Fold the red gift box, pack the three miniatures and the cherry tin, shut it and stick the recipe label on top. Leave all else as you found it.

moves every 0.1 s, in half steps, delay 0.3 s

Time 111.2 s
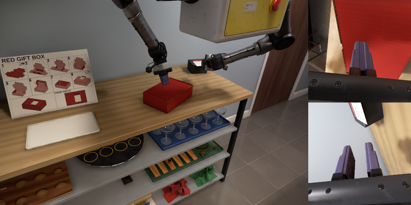C532 R587626579485530594494595469022e659567516 L516625502526592471442539571000e468514489

R498536552 L458480487
R493530546 L487494495
R496516529 L500498500
hold
R501504497
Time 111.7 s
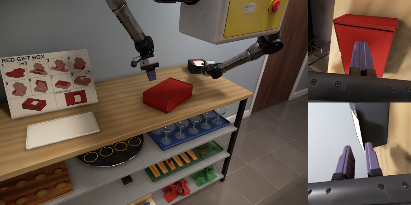C532 R589637595485520597503598480022e648573519 L502619497525592470442539571000e455508482

hold
R499500503
R497500517
R495502536
R492502544
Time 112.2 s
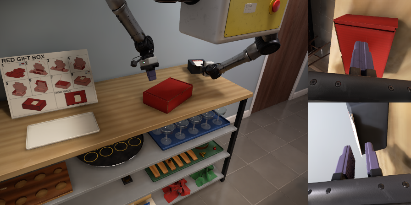C532 R589638596485521597503598480022e647573519 L502619497525592470442539571000e455508482

R493502541
R495502522
R499500507
hold
hold
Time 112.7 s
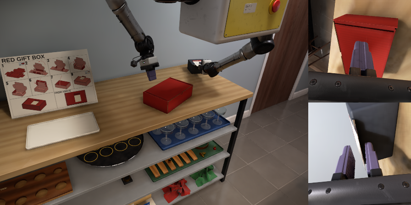C532 R587638605485520597503598480022e642574522 L502619497525592470442539571000e455508482

R500498500500500500478
hold
R502498499
R500496500
R500496500
R500496500
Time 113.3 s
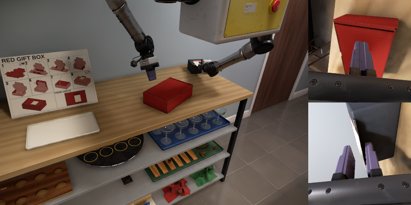C532 R587638606485521597503598480018e642574522 L502619497525592470442539571000e455508482

R501490497e506488504
R502478495
R503462483
R502448468
R495448453500496500500
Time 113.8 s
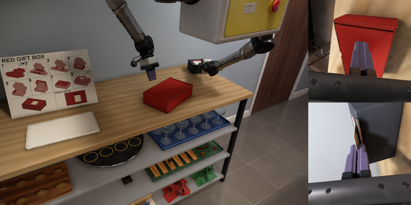C532 R587635606485520597503598480000e644571523 L501618497525592470442539571000e455508482

R483458437500492500500
R463474418500484500500
R445488404500478500500
R435496396502476499500e505510482 L500500500
R429500394502474499500e497514484
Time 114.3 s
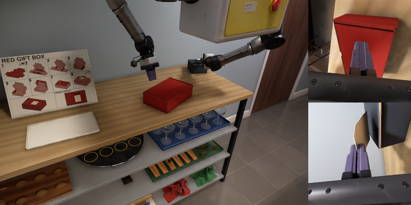C532 R585623593481521596504598479000e655566520 L502619497525592470442539571000e455508482

R427500395501474502500e493518481
R428502392501474502500e490522478
R428502392500472500500e486524480
R429500394500472500500e482524480
R429500394500474500500e479526479
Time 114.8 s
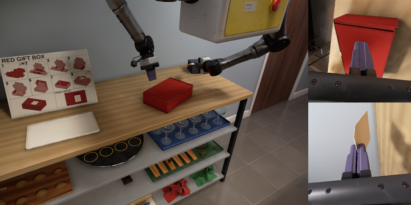C532 R569622567461521590508598481000e655569516 L502619497525592470442539571000e455508483

R428500392500474500500e474528477
R432504395500474500500e471530476
R436506400500474500500e468528475
R442516408500476500500e466528476
R447526417500480500500e464528475
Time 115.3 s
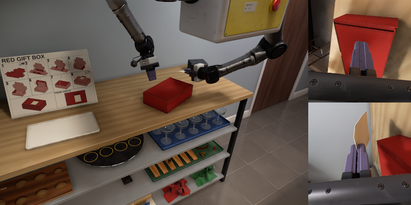C532 R550623538440521577513598483000e650577510 L502619497525592470442539571000e455508483

R454534427500482500500e462526476
R462538434500484500500e465522477
R480538459500490500500
R498532483
R505518497
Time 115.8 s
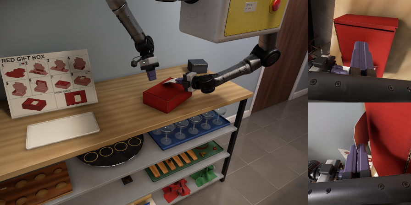C532 R533629511425521562516598487000e638586502 L502619497525592470442539571000e455508483

hold
hold
R500500500 L519510531
L537522560
L547526571500498500500
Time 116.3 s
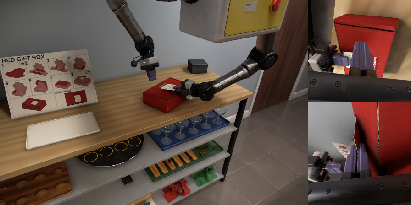C532 R532635508423521560517598487000e637587500 L502619497525592470442539571000e455508483

L543526566
L537532558e542554513
L532540549e531566501
L526546536e529570495
L519546526e528568493
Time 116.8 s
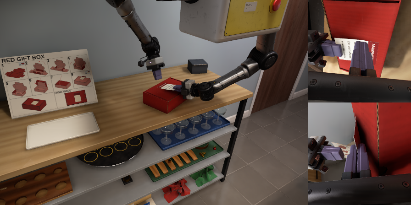C532 R532635508423521560517598487000e637587500 L511625512525592470441539571000e467520488

L510538515e518550491
L503526505e510530493
L500516500e504518494
L500510500e499514494
L500510500e499514494
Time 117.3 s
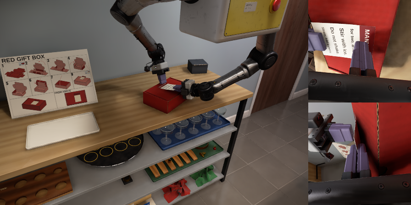C532 R532635508423521560517598487000e637587500 L517636520525592470441540571000e473535486

L500508500e500514496
L500508500e500510496
Le501508497
hold
hold
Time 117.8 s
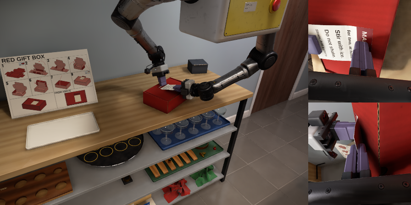C532 R532635508423521560517598487000e637587501 L517637520525592470441539571000e473538485

R502498499500500500513
R504498498
R505496497
R508496494
R516494488
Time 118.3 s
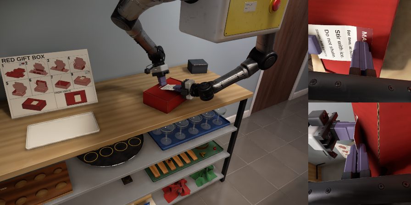C532 R532634508423521560517598487000e637587501 L517638520525592469441540571000e473538485

R528494480 L501504497
R541490469 L511496490
R550486461 L524486480
R555478458 L535490472500498500500
R551474462 L537500471
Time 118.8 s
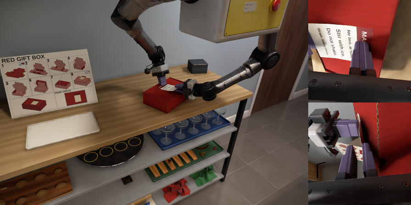C532 R536633505423521560517598487013e640586500 L517637520525592470441539571000e473538485

R529484477 L526508481
R509496491 L509512491
L497512499
R498500501 L500508500
L510496493
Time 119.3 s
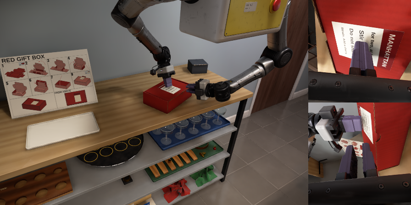C532 R548628495423521560517598487013e651582496 L525637514525592470441539570000e473537486

L521486483
L536490474
L537500471
L526508481
L508512494
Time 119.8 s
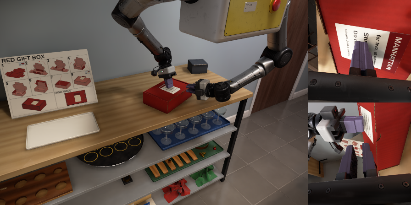C532 R548628495423521560517598487013e651583496 L527636512525592470441539570000e473535486

L500512500
L500510500
hold
hold
R510488506500500500537e509492514 L494474496500500500540
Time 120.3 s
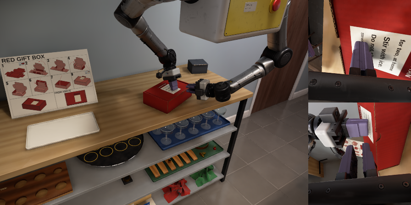C532 R548628495423521560517598487013e651582496 L532638508525592470441539570000e476536487

R519474511 L487444491500500500540
R526468521 L478430486502500499540
R527466525 L470434479500500500540
R530466530 L464438471500500500540
R532464534 L460440468500500500540e458430491
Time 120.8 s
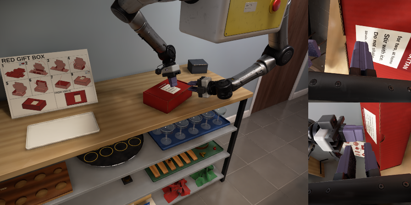C532 R551624498423521560517598487028e655579499 L529628506525592471441539570000e470527488

R533464535 L458442467497500499540e464430490
R532466534 L460448468497502499536e471432490
R519478522 L475468481e483460493
Le494490496
L501500497500500500500
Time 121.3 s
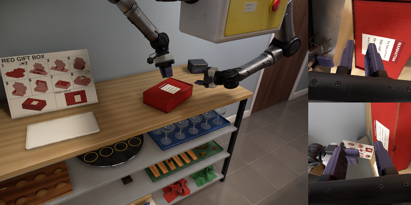C532 R560614507423521560517598487050e664570506 L519612498525592470441539571032e460508486

hold
L501500502
hold
L500500500
hold
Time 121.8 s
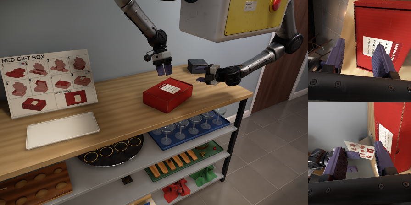C532 R561613508423521560517598487050e665568507 L518611497525592470441539571050e459507485

hold
hold
hold
hold
hold
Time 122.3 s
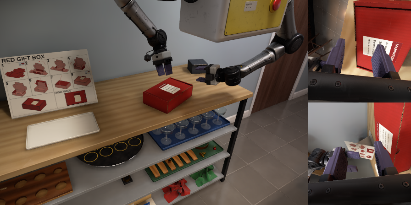C532 R561613508423521560517598487050e665568507 L518611497525592470441539571050e459507485

hold
hold
hold
